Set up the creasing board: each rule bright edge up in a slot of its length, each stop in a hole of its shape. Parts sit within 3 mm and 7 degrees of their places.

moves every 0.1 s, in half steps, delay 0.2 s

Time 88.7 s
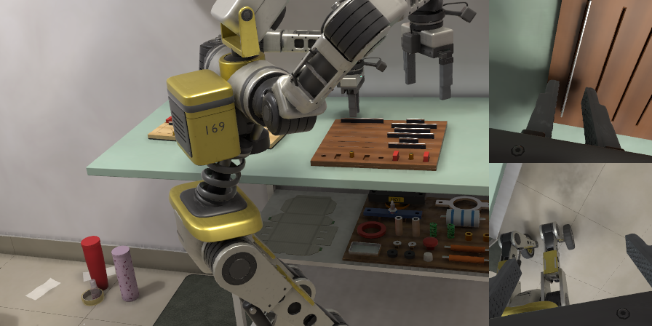C525 R575629590500600500536500407110e533577531 L555697742500600500466500406026e484636753

L499520502
L500516500
L500510500500500500475
hold
hold
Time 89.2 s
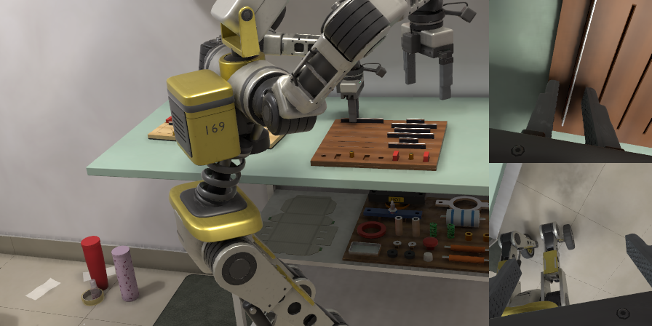C525 R575629590500600500536500407110e533577531 L555702743500600500466500406026e484637753

hold
L500498500
L500490500
L500482500
L500474500
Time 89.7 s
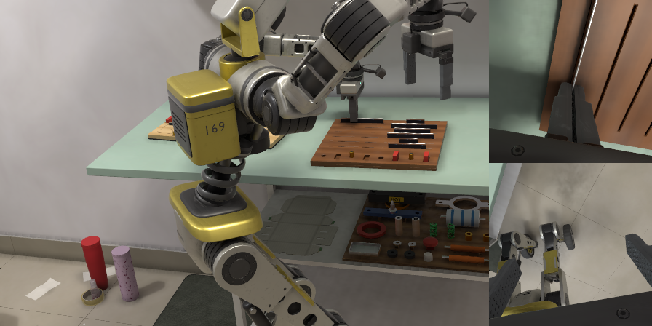C525 R575629590500600500536500407110e533577531 L555702743500600500466500406001e484637753

L500472500501498498500
L493472502500492500500
L482474502500484500500
L465478505500468500500
L448484510500456500500
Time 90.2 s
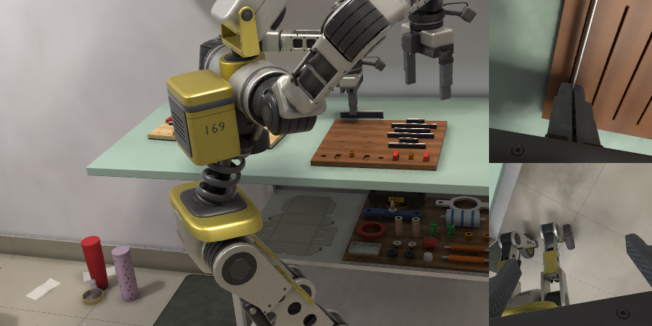C525 R575629590500600500536500407110e533577531 L554695743500600500470500405001e482635754

L435490512500450500500
L426494513500448500500
L422496513500450500500
L422498513498450499500
L424500512498448499500
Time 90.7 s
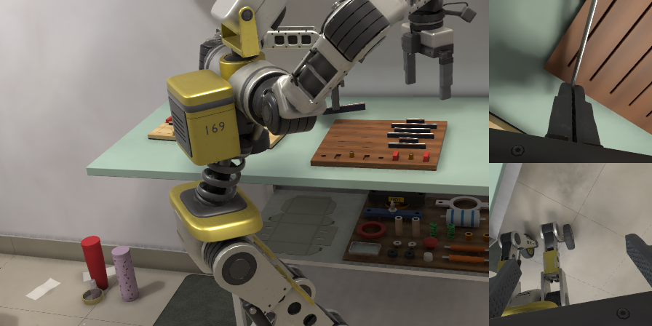C525 R575629590500600500536500407110e533577531 L538692746500600501512501401001e464632756

L424500512499448502500
L422500512499450502500
L423500514500450500500
L423502514500450500500
L424506512499450502500
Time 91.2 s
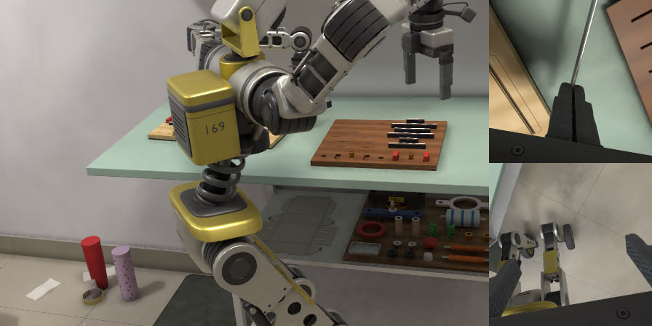C525 R575629590500600500536500407110e534577531 L517692749500600500556500417001e443628754

L433508511499450502500
L446510509500454500500e450492479
L464510507500466500500
L480510504500480500500
L489512502500490500500
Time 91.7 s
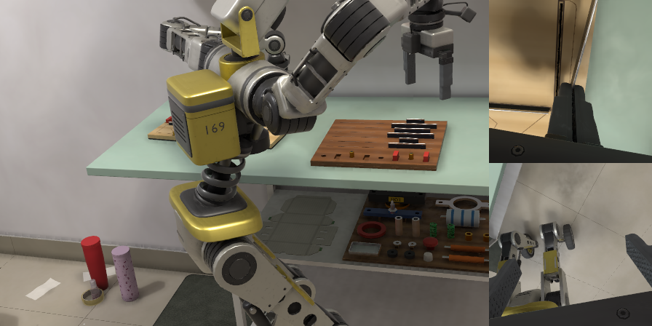C525 R575629590500600500536500407110e533577531 L499694752500600500587500450001e428624747

L496512501
L500508500
hold
hold
L500500500
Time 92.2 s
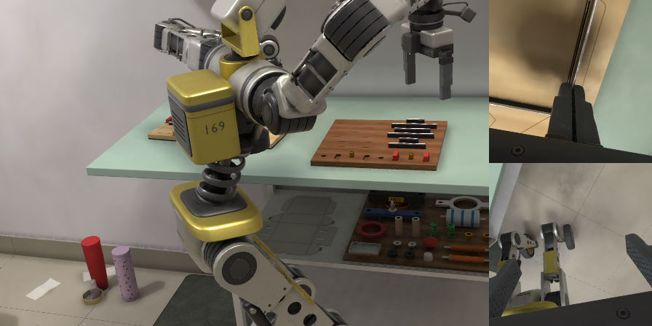C525 R575629590500600500536500407110e534577531 L497696753500600500590500456001e427624747

L500502500
L500508500
L499512497
L499516497
L500518500
L500520500
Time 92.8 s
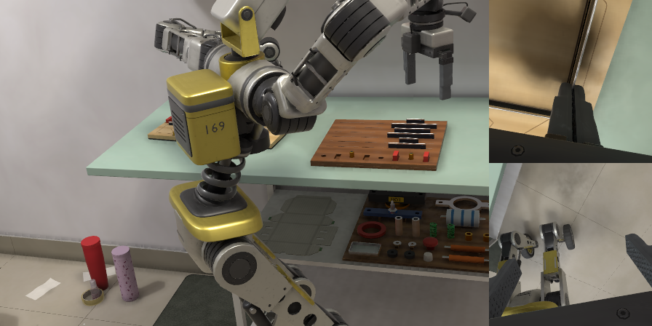C525 R575629590500600500536500407110e534577531 L497699752500600500590500456001e428624747

L500518500
L500518500
L502512501
hold
hold
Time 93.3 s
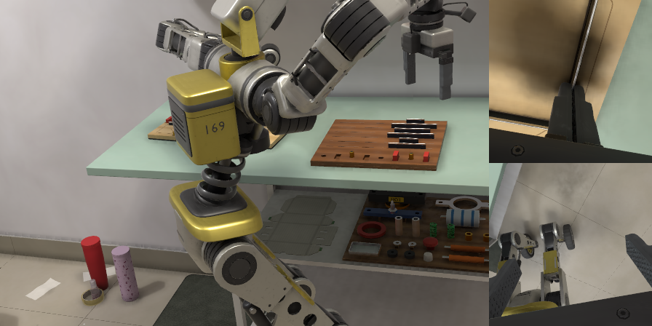C525 R575629590500600500536500407110e534577531 L497703752500600500590500456001e429624748

hold
L500500500
hold
hold
hold
L500500500500500500525
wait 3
L500498500
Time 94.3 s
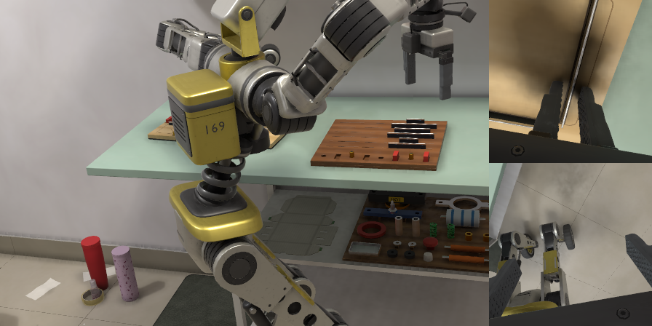C525 R575629590500600500536500407110e534577531 L497703752500600500590500456026e429624748

L500490500
L503480497500504500500
L513468494500510500500
L531462489500518500500
L557466481500532500500
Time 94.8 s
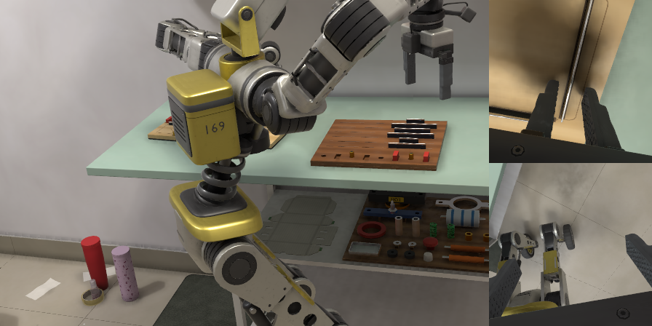C525 R575629590500600500536500407110e534577531 L498699752500600500588500453026e429624748

L579474474500542500500
L596480467500544500500
L605486464500544500500
L607494465500544500500
L607500465500546500500
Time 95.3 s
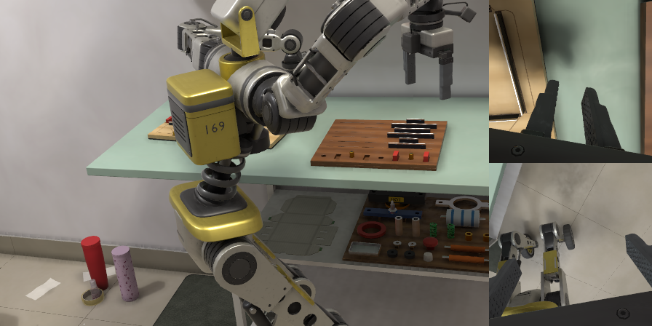C525 R575629590500600500536500407110e533577531 L520692745500600500566500425026e449629755

L608500463500546500500e613514503
L608500463500544500500e615508492
L608500463500544500500
L607500465501544498500
L607500465501544498500
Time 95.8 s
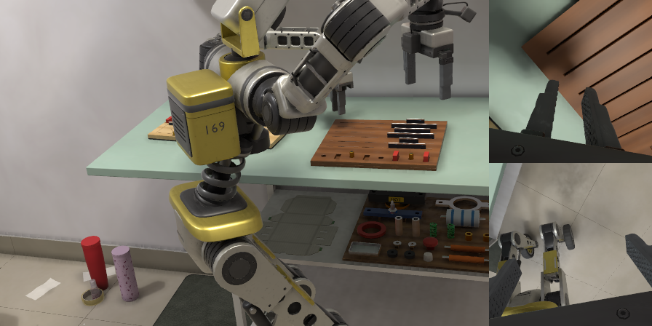C525 R575629590500600500536500407110e533577531 L549692735499600500529500404026e480633755

L608502463501546498500
L608506463501546498500
L602510467501544498500
L586516472501542498500
L567518478501538498500
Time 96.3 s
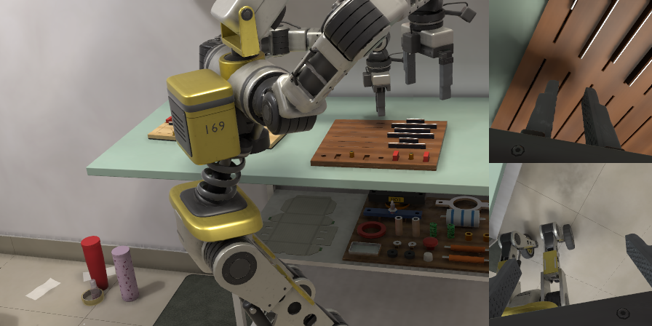C525 R575629590500600500536500407110e534577531 L578693725500600500487500401026e508636742

L545520486500528500500
L526516492500516500500
hold
L502502501
hold
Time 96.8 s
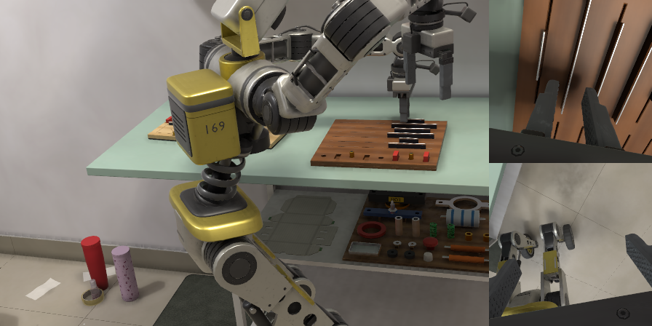C525 R575629590500600500536500407110e534577531 L588697721500600500466500406026e518637733

hold
L502508501
L504516501
L504522501
L502522501e499504497
L500516500
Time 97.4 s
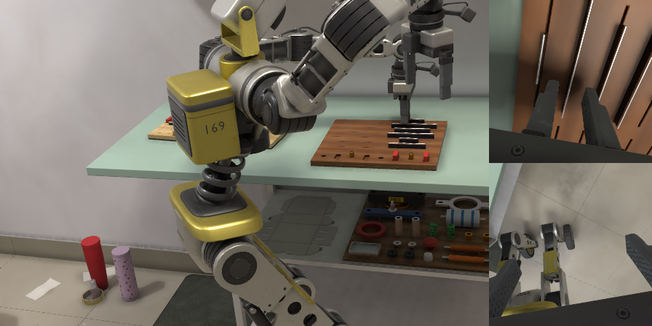C525 R575629590500600500536500407110e534577531 L589699722500600500466500406026e518639732

L500508500500500500474
hold
hold
hold
hold
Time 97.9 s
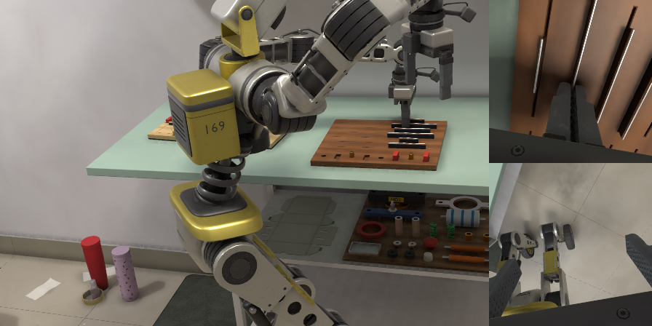C525 R575629590500600500536500407110e534577531 L589702722500600500466500406001e518639732

L500492500
L500482500
L500474500
L497470501
L488470504500494500500
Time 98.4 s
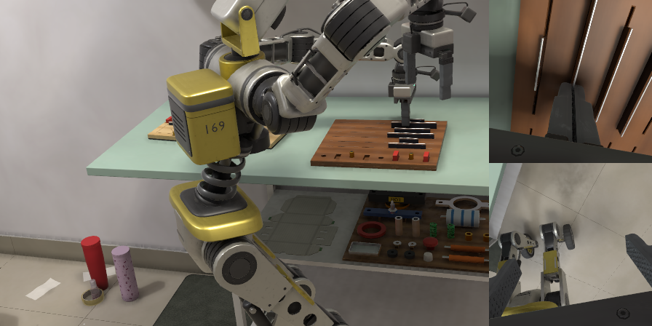C525 R575629590500600500536500407110e534577531 L589700722500600500466500406001e518638732

L473474512500488500500
L444480523500478500500
L417484533500468500500
L393490542500464500500e400492570
L381494546500464500500e385486566
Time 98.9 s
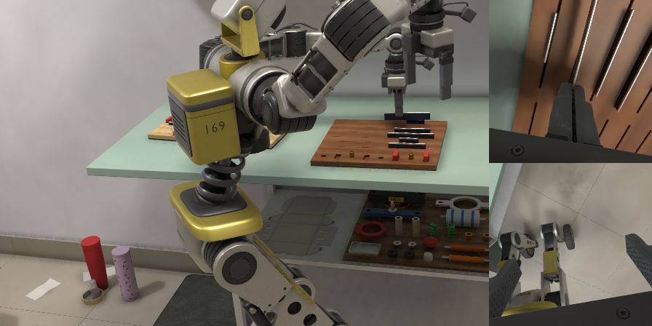C525 R575629590500600500536500407110e534577531 L580693725500600500478500402001e507635742

L374498548500462500500
L373500550499462502500
L373500550497462501500
L374500548497464501500
L374500548499464502500
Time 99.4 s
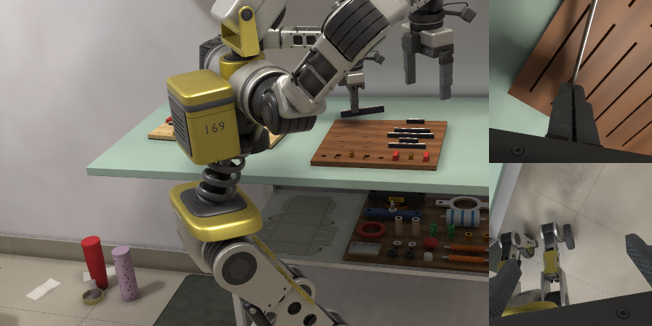C525 R575629590500600500536500407110e534577531 L548692738500600501512501401001e474633756

L374500548499464502500
L373500550500462500500
L375500551500462500500
L376500549499464502500
L374500548499464502500e389476448
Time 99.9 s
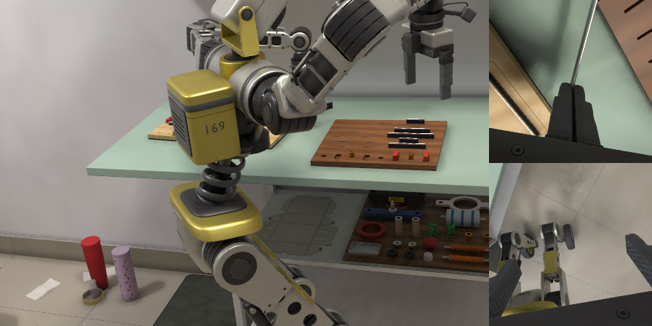C525 R575629590500600500536500407110e534577531 L514692751501600500545500411001e439627752

L374500548500464500500e397476437
L376502549500464500500e412478436
L376502549501464503500
L378504547499464502500
L393508542499464502500
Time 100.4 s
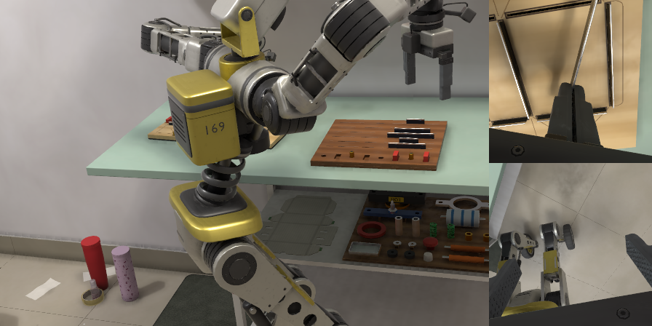C525 R575629590500600500536500407110e534577531 L480692763500600500573500431001e413620736

L414510534500466500500
L441510524502476501500
L463510515502484501500
L483512507
L496514501e498510499
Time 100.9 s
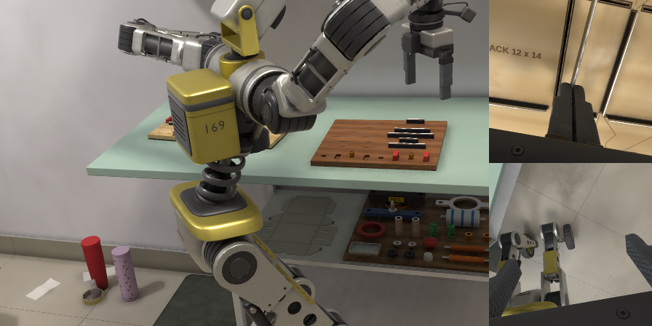C525 R575629590500600500536500407110e534577531 L457694772500600500589500454001e405617727

Le501510503
L502502501
hold
hold
L500506500
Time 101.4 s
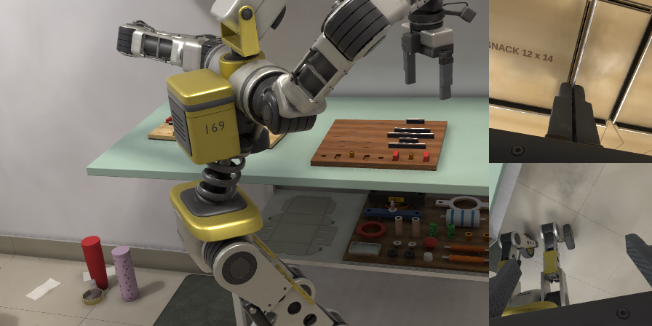C525 R575629590500600500536500407110e534577531 L456697773500600500590500456001e405618727

L500512500
L500518500
L500518500
L498518499
L500518500
L500514500
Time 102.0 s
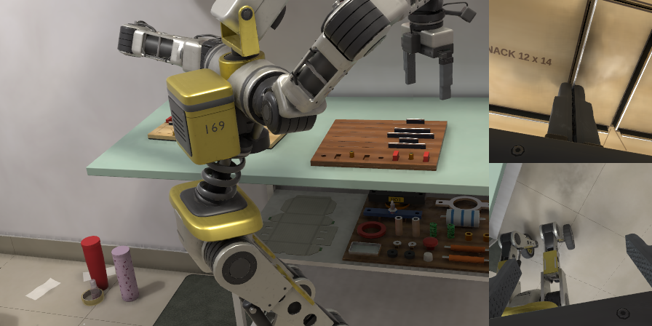C525 R575629590500600500536500407110e534577531 L456700773500600500590500456001e406619728

L500510500
hold
hold
hold
L500502500500500500525
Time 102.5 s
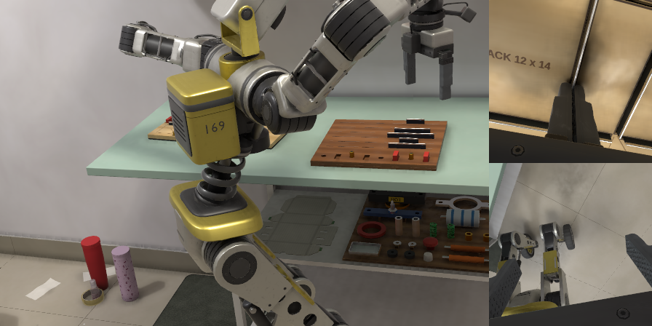C525 R575629590500600500536500407110e534577531 L456703773500600500590500456001e406619729

hold
hold
hold
L500494500
L500486500
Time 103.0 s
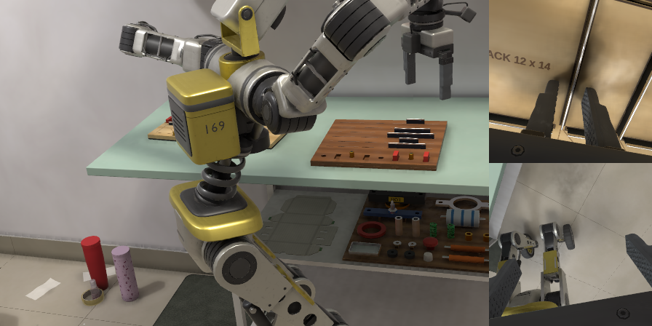C525 R575629590500600500536500407110e534577531 L456703773500600500590500456026e407619729

L506476496500502500500
L518466491500508500500
L536462481500516500500
L560468466500526500500
L583476454500532500500e526512530
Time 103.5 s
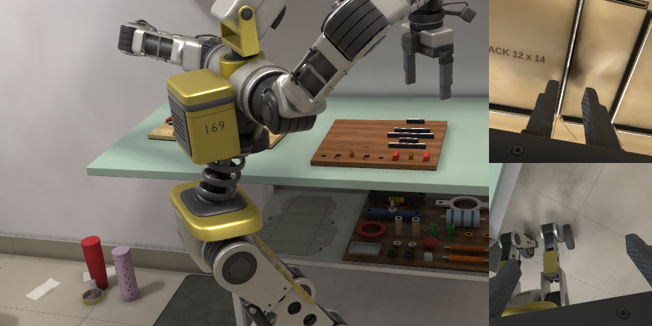C525 R575629590500600500536500407110e534577531 L460696771500600500587500450026e406618728

L600482447499532502500
L607488446500532500500
L608496442498534499500
L607500441498534499500
L608500442500534500500
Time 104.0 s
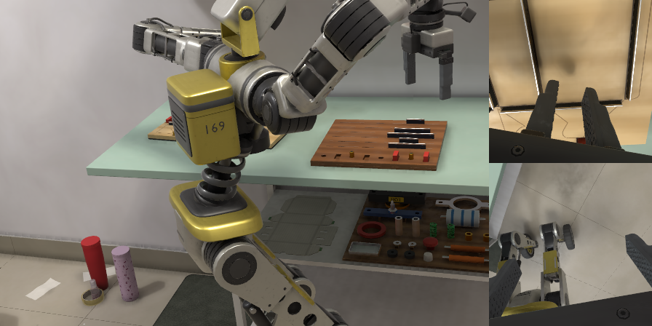C525 R575629590500600500536500407110e534577531 L486692757500600500568500427026e418621740

L608500442500534500500
L608500442498534499500
L608500444500532500500
L608500444501532498500
L608500442501534498500
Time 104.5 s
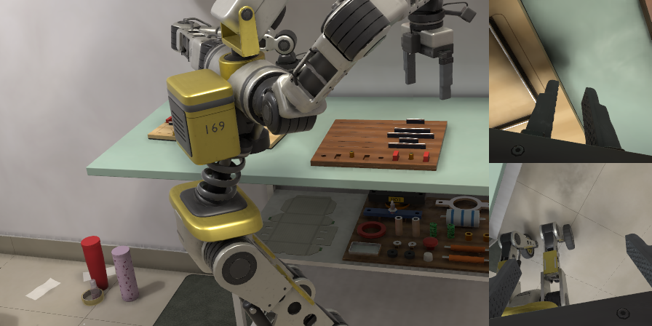C525 R575629590500600500536500407110e533577531 L515692741499600500542501409026e445628754

L608500442500534500500e624516508
L608500442498534499500
L608500442498534499500
L607500441501534498500
L608500442501532498500
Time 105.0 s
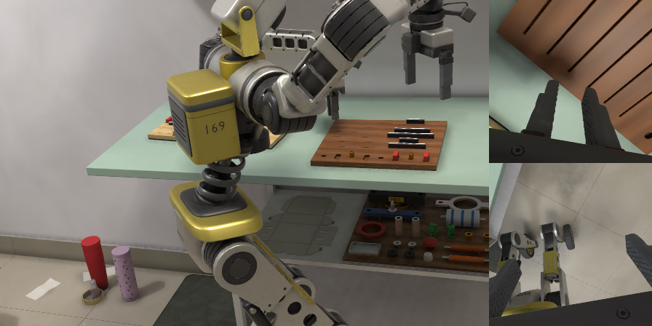C525 R575629590500600500536500407110e534577531 L544692726499600500512500401026e479634755

L608502442501532498500
L608506442500534500500
L599512445500534500500e595504439
L584518452501532498500e576500443
L562518466499526497500
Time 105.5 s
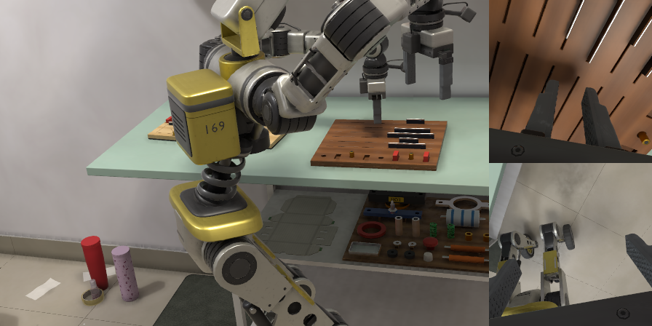C525 R575629590500600500536500407110e534577531 L573693710499600500481500402026e508636741

L541518480499518497500
L522514491501510498500
L508508496
hold
hold
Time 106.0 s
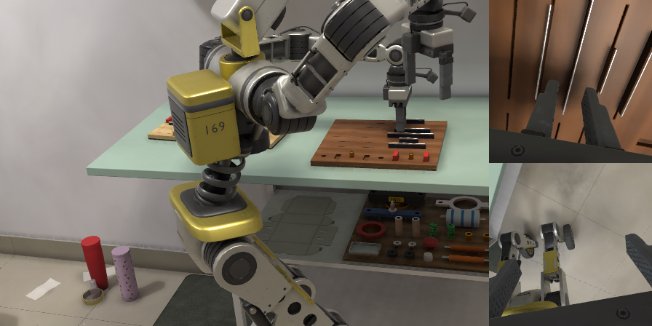C525 R575629590500600500536500407110e533577531 L583697705500600500466500406026e517637734

hold
L502508501
L502516501
L500522500
L500520500
L500516500
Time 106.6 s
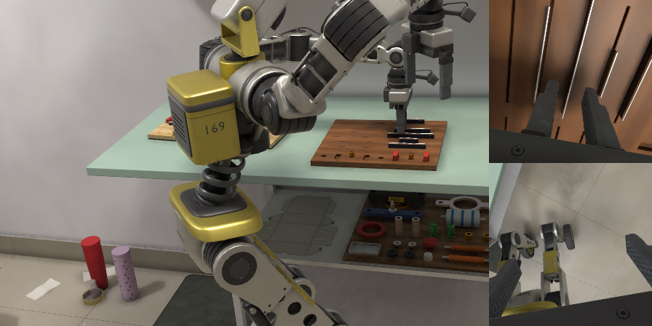C525 R575629590500600500536500407110e533577531 L583699705500600500467500406026e517639733

L500510500500500500474
hold
hold
hold
L500498500
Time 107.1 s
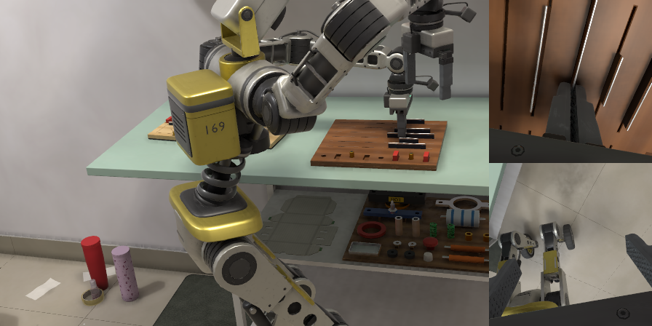C525 R575629590500600500536500407110e533577531 L583702705500600501467501406001e517640733

L500492500
L500482500
L500474500
L497470501
L487472506500496500500
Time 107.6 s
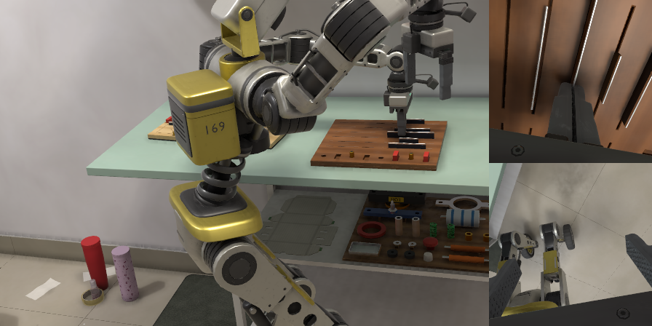C525 R575629590500600500536500407110e533577531 L583700705500600501467501406001e517638734

L474474514500490500500
L445480530499480502500
L420484543498474499500
L397490554498470499500
L385492560499468502500e388490563
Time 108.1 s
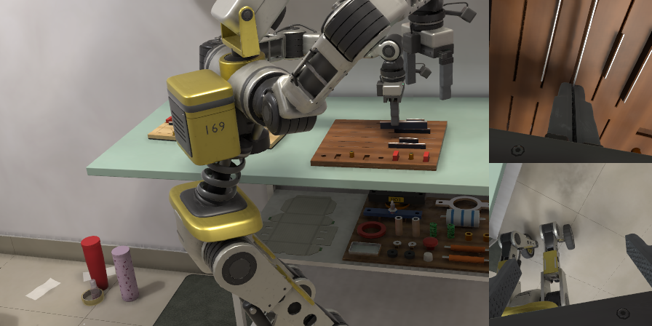C525 R575629590500600500536500407110e533577531 L574693710500600500477500403001e507636743

L379496564499468502500e380482554
L379500564499470502500
L379502564500470500500
L379500564500470500500
L379500564499470502500
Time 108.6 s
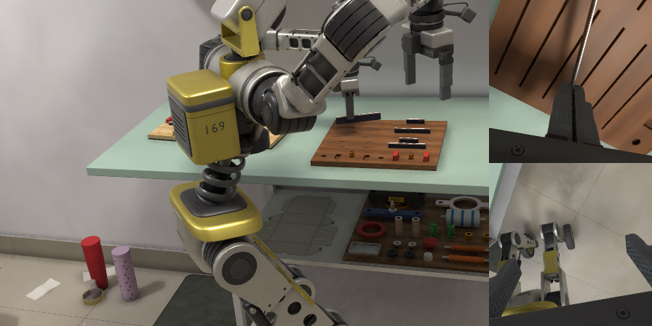C525 R575629590500600500536500407110e534577531 L543692726500600500505500400001e473633756

L381500563499468502500
L379500563499468502500
L379500564499470502500
L379500564502470501500
L379500564502470501500e392472440
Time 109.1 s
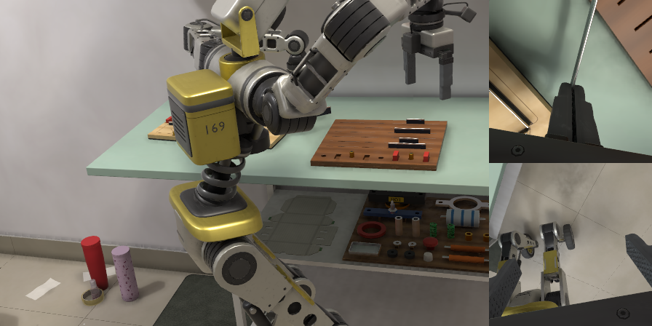C525 R575629590500600500536500407110e534577531 L511692743500600500534499406001e436626751

L379500563499468502500e402476435
L381500565499468502500e413476432
L381500565500470500500e428476433
L379500563500470500500e443482438
L381500563500470500500e455492447
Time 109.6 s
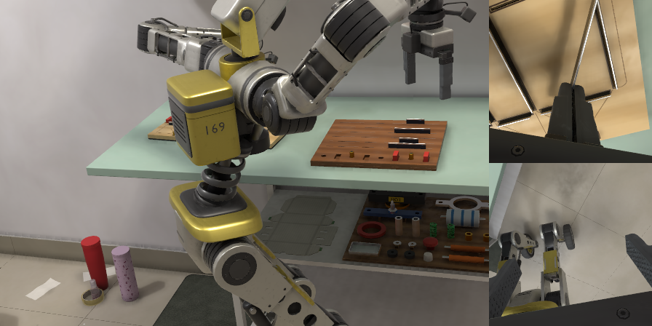C525 R575629590500600500536500407110e533577531 L478692760500600500559500419001e411619734

L381500565501468503500e463498454
L379502564501468503500e476500466
L382504561500470500500
L397508554500470500500
L418510544502472501500
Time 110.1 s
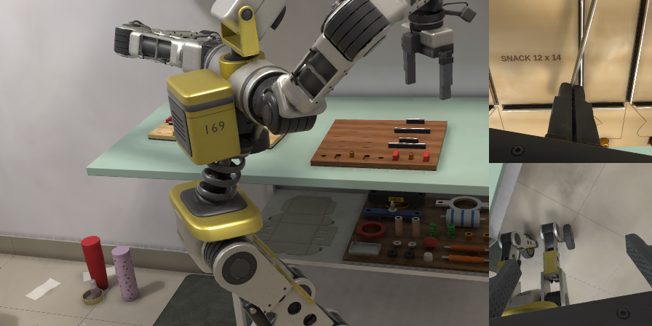C525 R575629590500600500536500407110e534577531 L446692777500600500580500439001e402618723

L445508532502480501500
L466508518501488503500
L487512508499494502500
L497514503
L500510500
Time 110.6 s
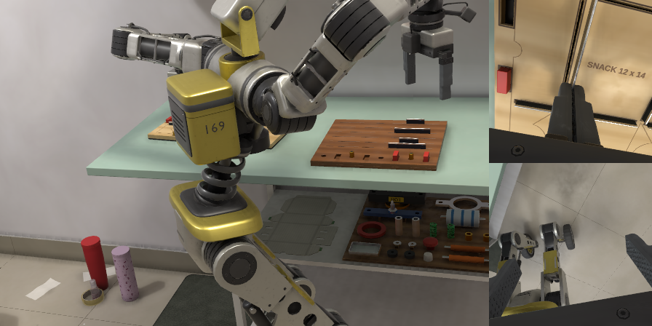C525 R575629590500600500536500407110e534577531 L429695786500600500590500456001e402619723

hold
hold
hold
L500506500
L500512500
L500518500
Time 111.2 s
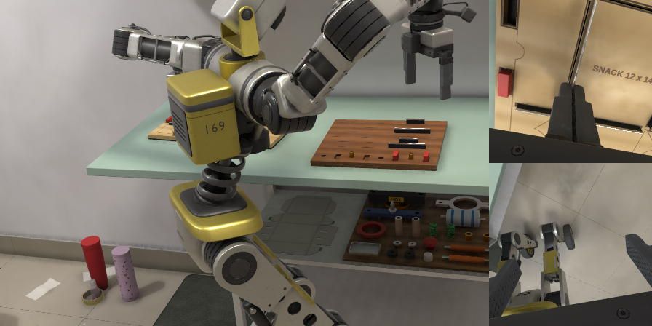C525 R575629590500600500536500407110e534577531 L429697786500600500590500456001e402620723

L501518498
L500518500
L500518500
L500514500
L500510500
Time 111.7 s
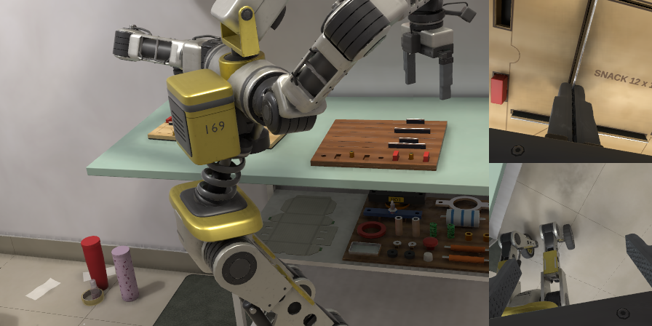C525 R575629590500600500536500407110e534577531 L429701786500600500590500456001e403621724

hold
hold
hold
L500502500500500500525
hold
hold
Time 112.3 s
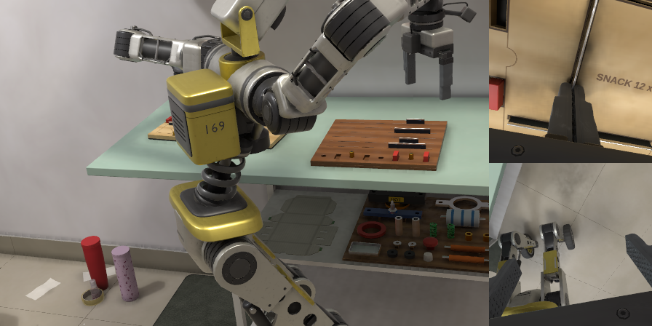C525 R575629590500600500536500407110e534577531 L429703786500600500590500456001e403621724

hold
L500494500
L500486500
L506476496500502500500
L518466491500506500500
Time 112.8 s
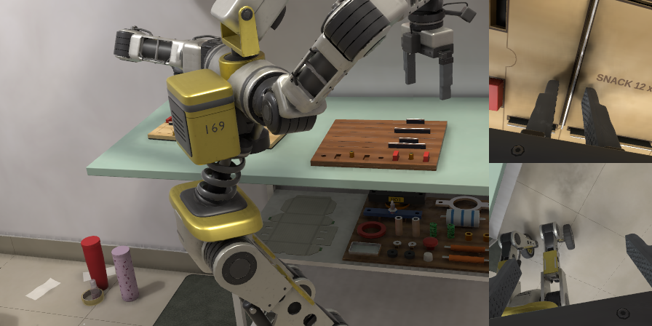C525 R575629590500600500536500407110e534577531 L429702786500600500590500456026e403621724

L540462482500514500500
L565466469500522500500e497492495
L587474460500526500500
L605482453501528498500
L613490447500530500500
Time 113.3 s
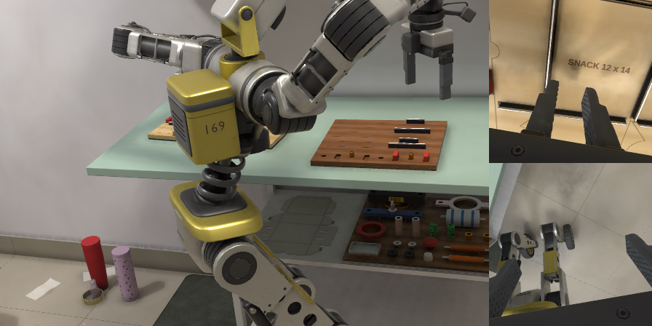C525 R575629590500600500536500407110e534577531 L440694781500600500584500445026e403618723

L615496446500528500500
L617500447498528499500e535510546
L615500446498528499500e547520554
L615500446500528500500
L615500446501528498500
